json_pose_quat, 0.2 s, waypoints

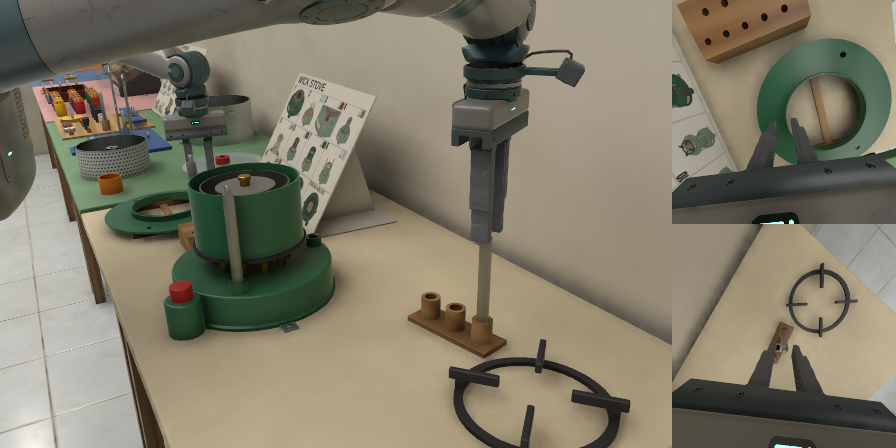R 692 -229 974, 0 0 -100, -77 -64 0, 30. L 378 468 858, 0 0 -100, -100 0 0, 26. Base. Camera 321 -879 1274, 24 90 -37, 96 -28 -5
{"right": {"position": [0.692, -0.229, 0.974], "rotation": [0.001, 0.905, -0.425, 0.001], "gripper": 0.030}, "left": {"position": [0.378, 0.468, 0.858], "rotation": [0.000, 0.706, -0.708, 0.000], "gripper": 0.026}, "base": [0.000, 0.000, 0.000]}

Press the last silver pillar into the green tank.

{"right": {"position": [0.692, -0.229, 0.972], "rotation": [0.000, 0.905, -0.425, 0.002]}}
